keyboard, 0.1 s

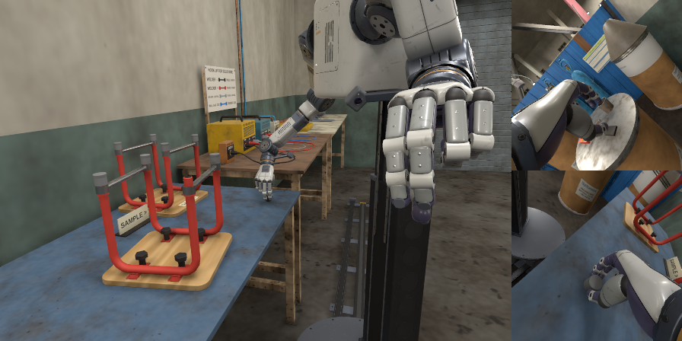R 38 457 1310, 0 100 0, -23 0 -97, 23, tips 15 28 124, 24 66 125, 6 65 125, -10 40 64, -21 39 58. L 134 97 253, -19 82 -53, 51 55 66, 40, tips 15 -19 124, 23 -74 126, 6 -75 125, -10 -40 66, -21 -39 60. Base. Camera 1201, -1 25 97, 100 4 0

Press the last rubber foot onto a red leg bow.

R> r8 x15 index 0 -2 0 ring 0 0 -2 little -1 1 -2
